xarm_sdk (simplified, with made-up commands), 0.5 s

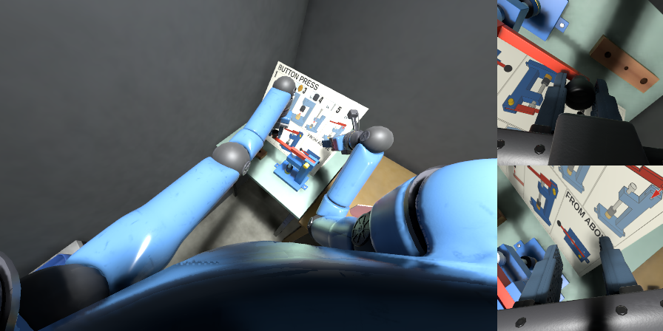R 471 -419 254, 61 -2 -79, 9 -99 10, 43. L 579 -216 222, 0 0 -100, 50 87 0, 31. Base. Camera 97 -12 800, 50 -9 -86, -17 -99 0
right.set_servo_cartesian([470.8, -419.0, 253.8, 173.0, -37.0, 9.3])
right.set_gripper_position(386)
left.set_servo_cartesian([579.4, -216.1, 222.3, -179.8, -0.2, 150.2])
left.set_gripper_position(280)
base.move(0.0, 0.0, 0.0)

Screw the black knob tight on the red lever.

left.set_servo_cartesian([579.2, -216.1, 222.3, -179.8, -0.2, 150.2])
left.set_gripper_position(388)
base.move(0.1, -0.1, 0.0)
